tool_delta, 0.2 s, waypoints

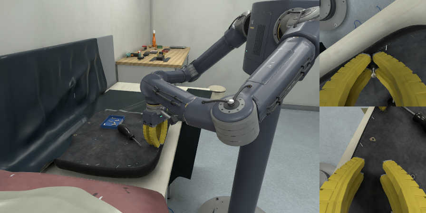R -3 468 954, 2 64 -77, -100 -2 -4, 31. L -9 479 741, 4 100 -3, -61 0 -79, 2. Camera 563, 0 39 92, 100 -1 0

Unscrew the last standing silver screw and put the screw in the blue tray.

R495499504501500501499 L500500497500500500498
